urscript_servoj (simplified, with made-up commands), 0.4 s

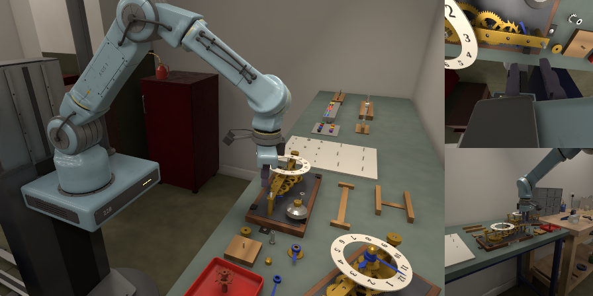R joints -6 37 3 90 -19 63 -27, 613 75 113, 0 0 -100, 34 -94 0, 31. Torso joints 533. Base. Camera 781 -530 461, -39 83 -41, 91 42 0
servoj([-0.1037, 0.6430, 0.0480, 1.5647, -0.3329, 1.0915, -0.4758])
rq_move(144)
set_torso([0.533])
set_base([0.000, 0.000, 0.0000])

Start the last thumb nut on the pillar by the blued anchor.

servoj([0.1126, 0.6667, 0.2155, 1.6752, -0.4492, 0.9543, -1.1123])
